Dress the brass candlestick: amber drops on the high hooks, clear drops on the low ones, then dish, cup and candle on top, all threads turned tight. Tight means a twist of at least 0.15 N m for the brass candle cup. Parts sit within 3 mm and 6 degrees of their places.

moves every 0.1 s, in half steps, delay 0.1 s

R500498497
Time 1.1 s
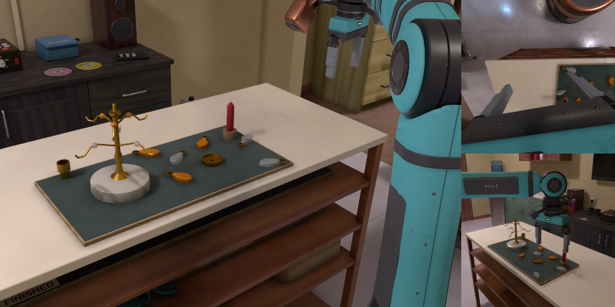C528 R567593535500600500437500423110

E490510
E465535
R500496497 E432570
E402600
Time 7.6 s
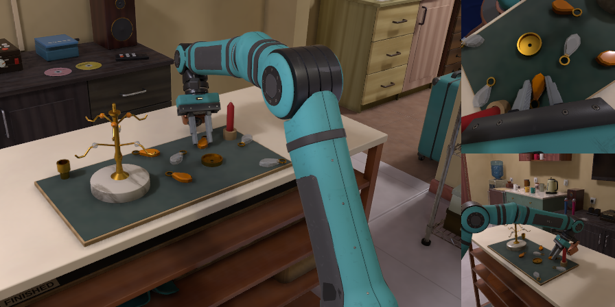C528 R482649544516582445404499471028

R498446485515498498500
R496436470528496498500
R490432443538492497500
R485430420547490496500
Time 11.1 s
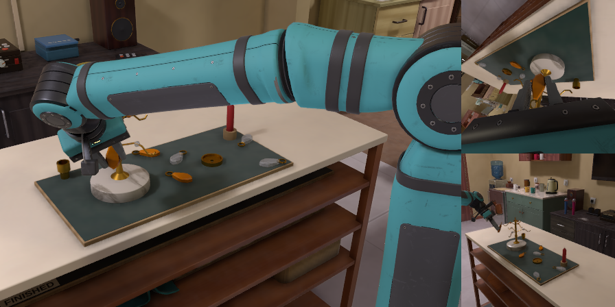C528 R443619463513580559411536471028

hold
R500502506506500502500
R500506515510500503500
R497512522518500504500
R497514529523500505500
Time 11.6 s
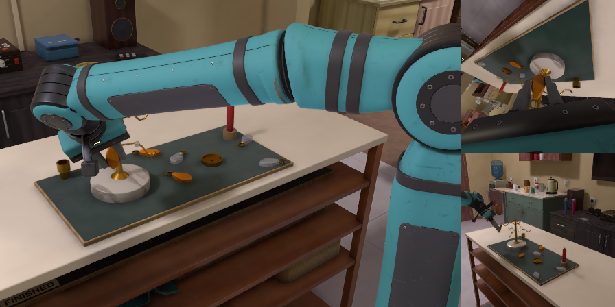C528 R443619463513579561411536472028

R497514530530500505500
R497514530534500506500
R498512529536500506500
R498512526535500507500
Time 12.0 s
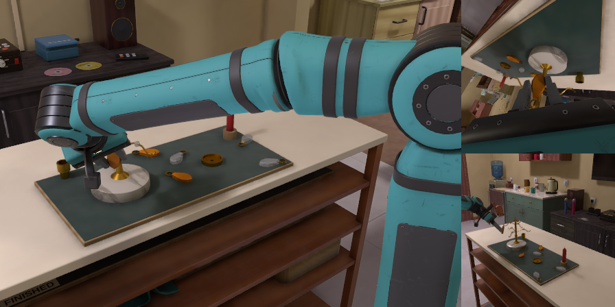C528 R442622468511569571410538478028

R497510522531500507500
R499508516524500505500
R500506510516500503500
R501502504
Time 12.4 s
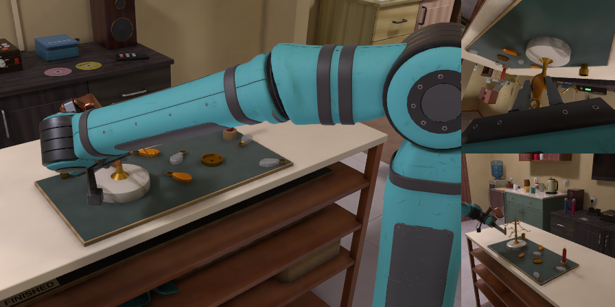C528 R442624472509556582409538484028

hold
R502498500500500500500
hold
hold
R502498498500500500520
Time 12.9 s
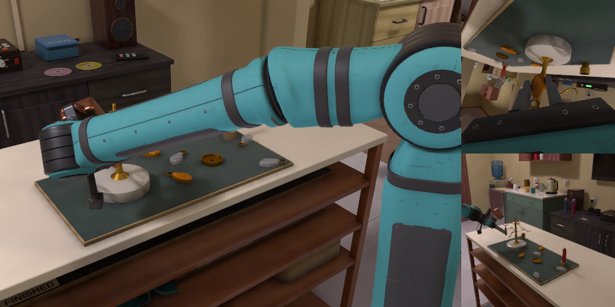C528 R441625473509554584409538486028

hold
hold
hold
R503498492
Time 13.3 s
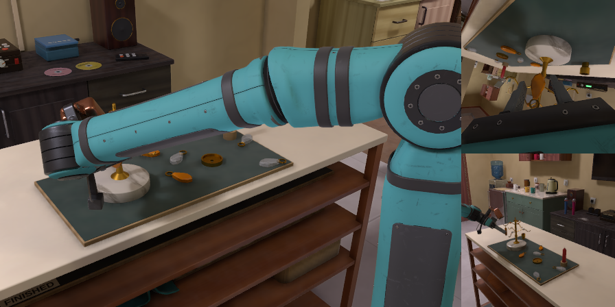C528 R441625472509553584409538486048

R505498479
R510496463498496500500
R515496456492486501500
R523494461486476500500
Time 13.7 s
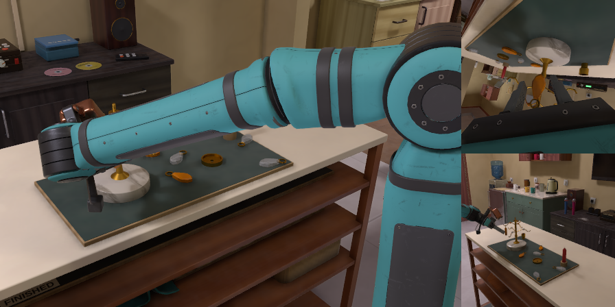C528 R442625470509554584409538485048

R535492476480466500500
R548488495478460499500
R559486511475458499500
R568486523475456499500
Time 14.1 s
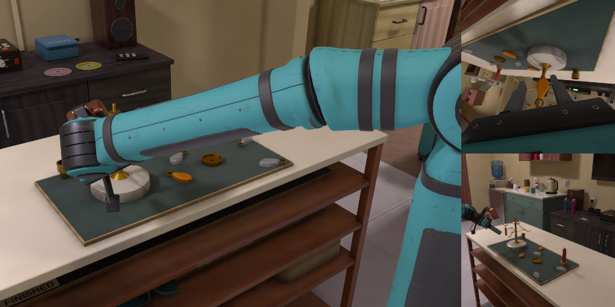C528 R447624466494562578414536465048

R569488531476456500500
R571492536478456499500
R570498540478458500500
R565502540480458500500
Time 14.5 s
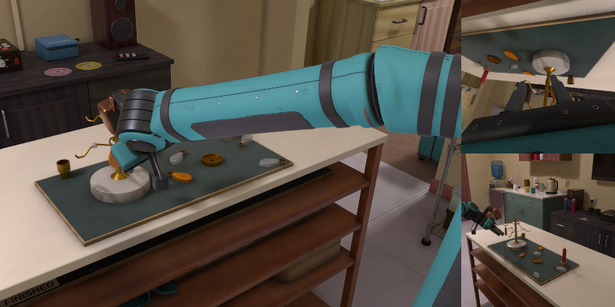C528 R457623470479571567424531443048

R557510544482460500500
R550514546484462499500
R543520550485464498500
R539524554484464500500
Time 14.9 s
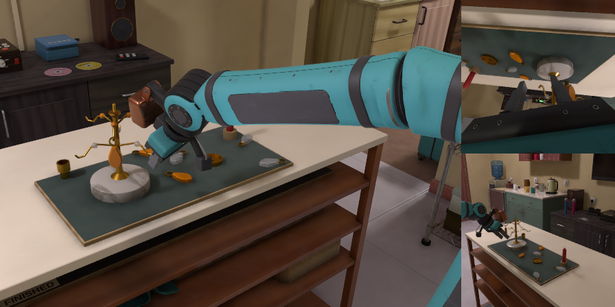C528 R467624477466578553438524425048

R537528557486462501500
R535532561485460503500
R537532564486458504500
R535534565484456504500
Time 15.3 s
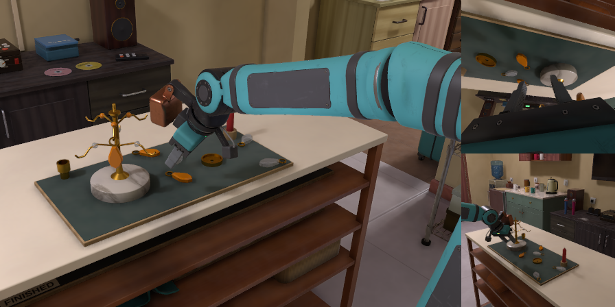C528 R473629486457582538455517412048

R536534563484454507500
R528536554484454508500
R519538542483456507500
R509534529487464507500
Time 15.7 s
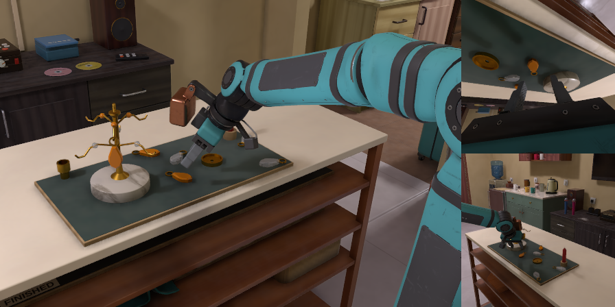C528 R478635496447583518478507403048

R498530514488472504500
R494520505492480503500
hold
hold
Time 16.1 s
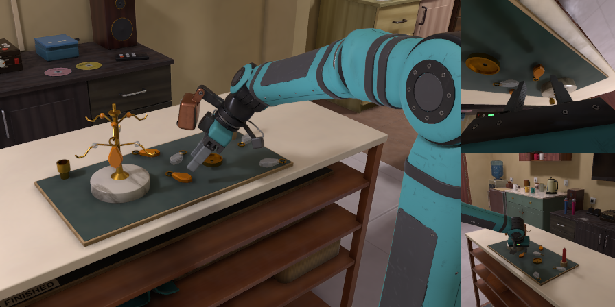C528 R479640500443582503495500400048

R500500498
hold
hold
hold
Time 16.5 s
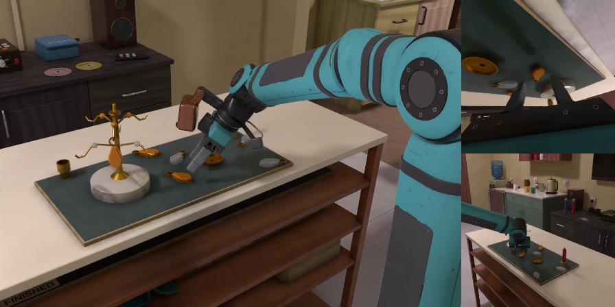C528 R478641500443582501498499400048

hold
R500498496
R500498494
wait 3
R492508498
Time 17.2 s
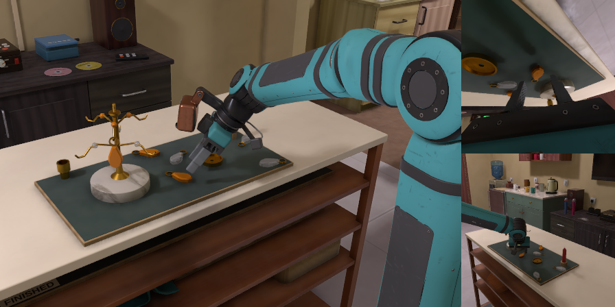C528 R478641499443582501498499400048

R484518498
R478530499502500500500
R474534501
R474534499
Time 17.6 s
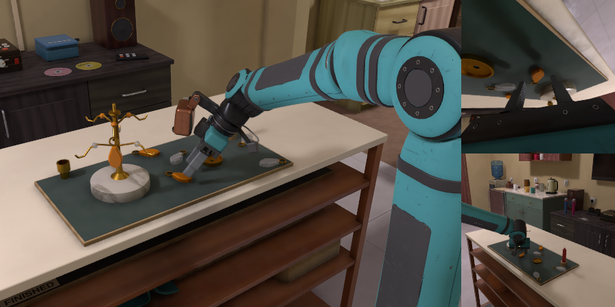C528 R476644499443582501497499400048

R476530499
R484520498
R492510498
hold
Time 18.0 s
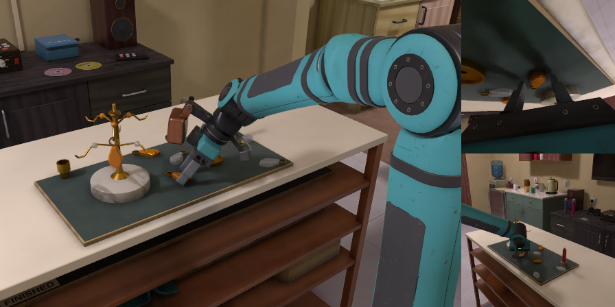C528 R472649500443582501498500400048

R500500498500502502476
hold
hold
R500498498500500500500
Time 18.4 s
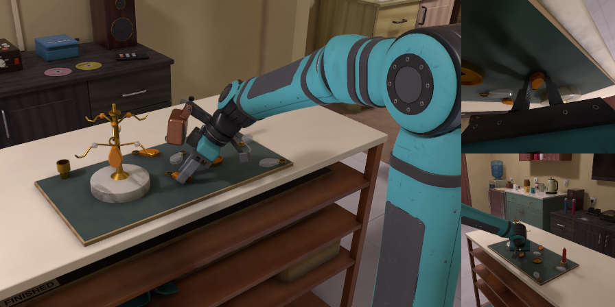C528 R472649500442582502497500400029

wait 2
R500486498500502500500
R502472498500506500500
R500464500502518498500
R500464500502530498500
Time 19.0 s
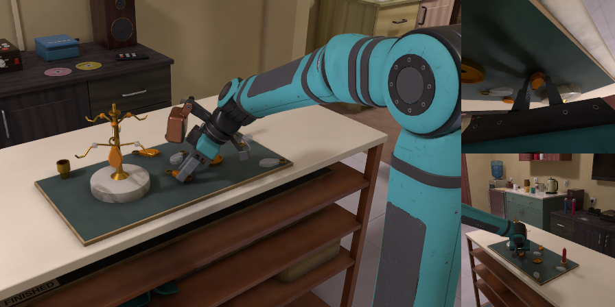C528 R472647500443582503494500400028

R498474500502540498500
R498480498502546498500
R498488498502550498500
R498490499501552498500
